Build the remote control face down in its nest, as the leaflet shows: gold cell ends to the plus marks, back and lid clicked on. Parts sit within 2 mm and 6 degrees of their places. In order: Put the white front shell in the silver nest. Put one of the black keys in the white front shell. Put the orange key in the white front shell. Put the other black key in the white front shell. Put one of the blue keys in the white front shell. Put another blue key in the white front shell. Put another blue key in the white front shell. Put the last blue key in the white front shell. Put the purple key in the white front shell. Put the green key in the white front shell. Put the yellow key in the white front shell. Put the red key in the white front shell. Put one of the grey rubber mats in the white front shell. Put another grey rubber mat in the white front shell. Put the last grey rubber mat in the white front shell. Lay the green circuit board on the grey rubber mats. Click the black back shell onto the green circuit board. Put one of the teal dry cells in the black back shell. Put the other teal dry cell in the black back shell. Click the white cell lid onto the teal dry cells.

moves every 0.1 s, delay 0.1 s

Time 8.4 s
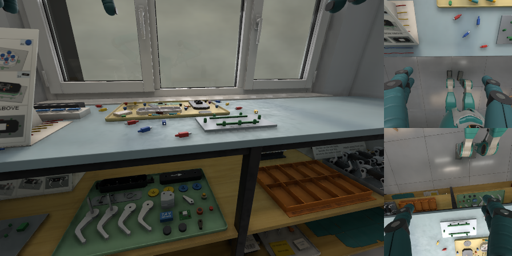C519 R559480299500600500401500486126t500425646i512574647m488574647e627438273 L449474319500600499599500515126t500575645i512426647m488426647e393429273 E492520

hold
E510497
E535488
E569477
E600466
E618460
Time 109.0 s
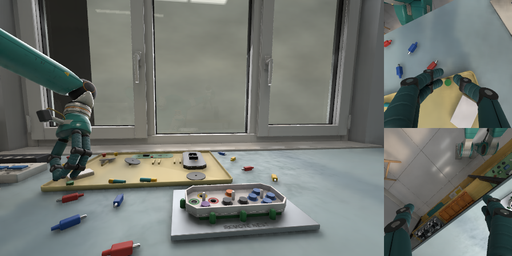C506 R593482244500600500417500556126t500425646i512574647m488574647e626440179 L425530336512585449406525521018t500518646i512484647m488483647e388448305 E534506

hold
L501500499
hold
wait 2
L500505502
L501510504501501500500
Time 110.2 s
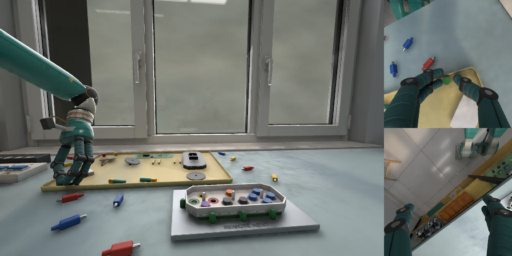C506 R593482244500600500417500556126t500425646i512574647m488574647e626440179 L426534337511586450406525522018t500518646i512484647m488483647e390448307 E534506

Lt500497499i500503499m500503499
Lt500495499i500504499m500504499
Lt500499500i500501500m500501500
Lt500497499i500503499m500503499
Lt500497499
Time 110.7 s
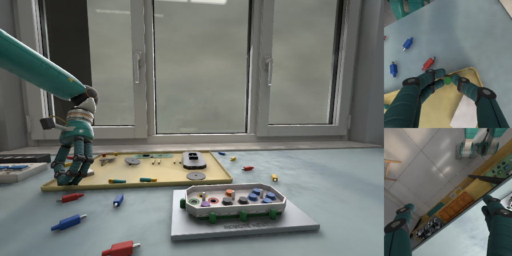C506 R593482244500600500417500556126t500425646i512574647m488574647e626440179 L426534337511586450406525522011t500515645i512487646m488486647e390448307 E534506

Li500503499m500504499
hold
hold
L500494500
L500487500
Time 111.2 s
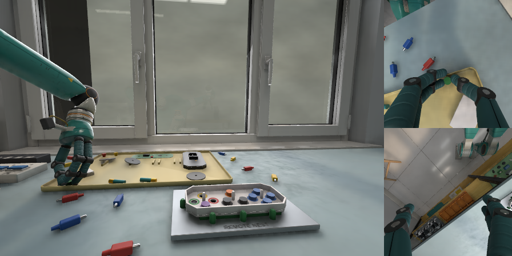C506 R593482244500600500417500556126t500425646i512574647m488574647e626440179 L426534337511586450406525522008t500514645i512490645m488487647e390448307 E534506

L501484500
L500486500
L500492500
hold
hold
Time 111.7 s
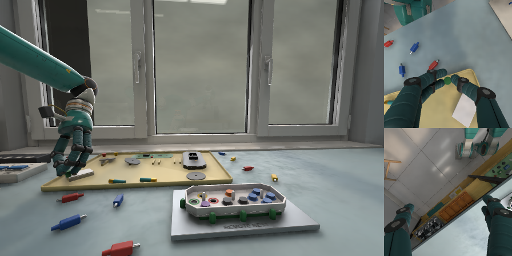C506 R593482244500600500417500556126t500425646i512574647m488574647e626440179 L426528337511586450406525522008t500514645i512490645m488487647e388448305 E534506

L511495498500506500500
L523490495500513500500
L537487492500521501500
L547487489500527502500
L555490486500532502500
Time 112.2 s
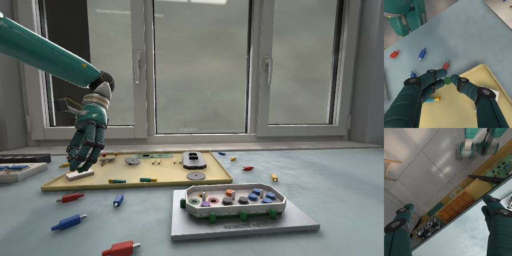C506 R593482244500600500417500556126t500425646i512574647m488574647e626440179 L437523334498586449413524543008t500514645i512490645m488487647e391448309 E534506

L560493485501534501500
L561496484501535501500e551499542
L560497484501535501500
L561497484501535500500
L562499482501534500500
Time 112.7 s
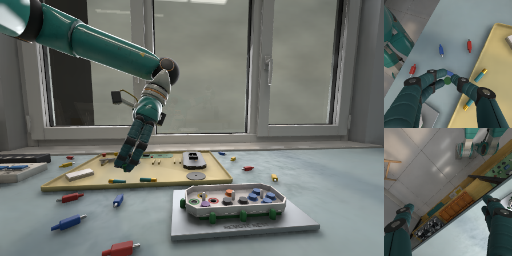C506 R593482244500600500417500556126t500425646i512574647m488574647e626440179 L468520327466586463456521587008t500514645i512490645m488487647e415448330 E534506

L560502482502533500500e577499522
L557505484502533500500
L548510487502529500500
L537514489501523499500
L522517493501515499500
